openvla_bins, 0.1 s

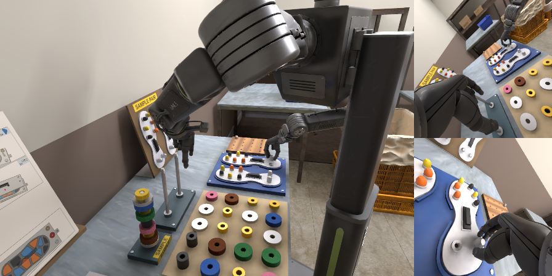R 288 83 1110, 3 92 40, -60 -30 74, 20, tips 13 23 104, 20 56 105, 4 56 105, -8 34 48, -19 34 44. L -52 57 711, 4 92 40, -14 40 -90, 38, tips 13 -5 104, 12 -73 105, 5 -36 63, -9 -33 55, -18 -33 50. Base. Camera 572, -3 -92 -40

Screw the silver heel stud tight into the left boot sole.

128 128 128 127 92 113 81 128 128 128 128 128 128 129 129 128 128 129 129 128 128 128 128 128 128 128 128 128 119 128 128 128 128 128 128 128 128 128 128 128 128 128 128 128 128 128 128
